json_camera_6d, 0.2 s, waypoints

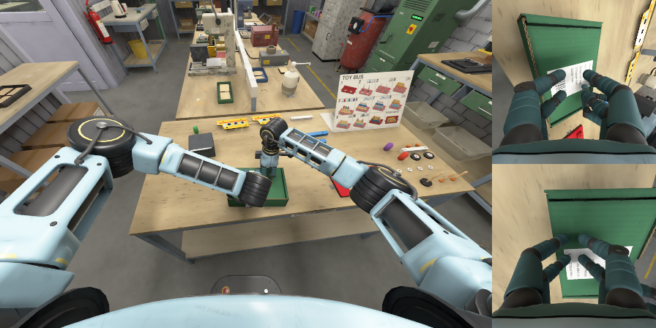R 86 32 684, 0 61 79, 0 79 -61, 12, tips 19 -14 131, 19 14 131, -19 14 131, -19 -13 131. L 19 70 602, -1 5 100, 1 -100 5, 23, tips 19 20 131, 19 -19 131, -19 -20 131, -19 19 131. Base. Head 0 52. Camera 1495, 0 -62 -78
{"right": {"position": [0.086, 0.032, 0.684], "rotation": [1.000, 0.004, -0.002, -0.005, 0.792, -0.611], "gripper": 0.012, "thumb": [0.019, -0.014, 0.131], "index": [0.019, 0.014, 0.131], "middle": [-0.019, 0.014, 0.131], "ring": [-0.019, -0.013, 0.131]}, "left": {"position": [0.019, 0.070, 0.602], "rotation": [-1.000, -0.011, -0.009, 0.011, -0.998, 0.054], "gripper": 0.023, "thumb": [0.019, 0.020, 0.131], "index": [0.019, -0.019, 0.131], "middle": [-0.019, -0.020, 0.131], "ring": [-0.019, 0.019, 0.131]}, "base": [0.000, 0.000, 0.000], "head": [-0.002, 0.902]}

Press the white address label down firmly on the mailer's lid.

{"right": {"position": [0.086, 0.036, 0.689], "rotation": [1.000, 0.003, -0.003, -0.005, 0.785, -0.619], "gripper": 0.013, "thumb": [0.019, -0.015, 0.131], "index": [0.019, 0.014, 0.130], "middle": [-0.019, 0.014, 0.132], "ring": [-0.019, -0.023, 0.134]}, "left": {"position": [0.007, 0.027, 0.648], "rotation": [-1.000, -0.007, -0.001, 0.006, -0.984, 0.177], "gripper": 0.023, "thumb": [0.019, 0.020, 0.131], "index": [0.019, -0.019, 0.131], "middle": [-0.019, -0.021, 0.131], "ring": [-0.019, 0.019, 0.131]}, "base": [0.000, 0.000, 0.001], "head": [-0.003, 0.902]}
